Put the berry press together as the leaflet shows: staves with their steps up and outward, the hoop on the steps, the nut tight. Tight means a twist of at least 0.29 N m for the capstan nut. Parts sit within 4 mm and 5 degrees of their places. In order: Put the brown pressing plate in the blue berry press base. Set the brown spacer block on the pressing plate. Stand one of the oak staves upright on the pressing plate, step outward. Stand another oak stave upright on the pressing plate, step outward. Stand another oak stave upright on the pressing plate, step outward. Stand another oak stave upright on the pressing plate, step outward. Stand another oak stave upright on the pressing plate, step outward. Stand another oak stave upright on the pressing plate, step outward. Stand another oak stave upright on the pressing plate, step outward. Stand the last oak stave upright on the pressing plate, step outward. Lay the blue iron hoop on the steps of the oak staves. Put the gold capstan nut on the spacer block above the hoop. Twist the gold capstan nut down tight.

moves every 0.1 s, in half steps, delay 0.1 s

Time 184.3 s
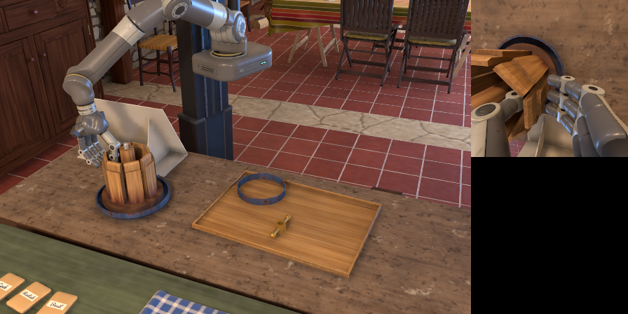C529 R379698611513599494409514539028t500453676i530504674m500504674r470504674e447572639

hold
hold
R500486500
R502468499
R502448499
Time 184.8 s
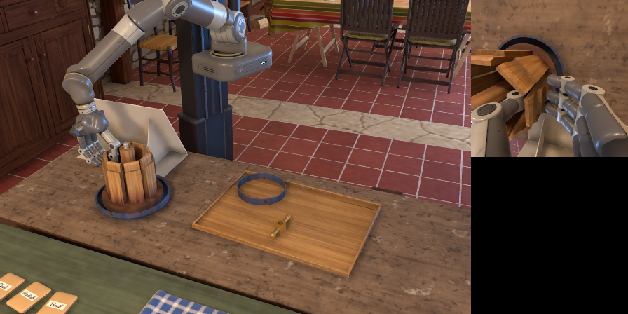C529 R379696611513599493409514539028t500453676i530504674m500504674r470504674e447571639

R500432500
R500420500
R500416500
R501426502
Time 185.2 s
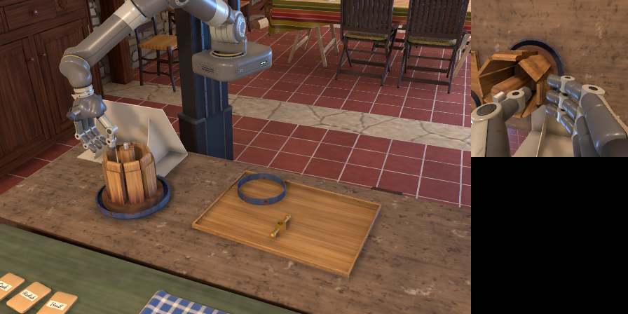C529 R379678611512599493409514539028t500453676i530504674m500504674r470504674e452560643

R500444500
R500470500
hold
hold
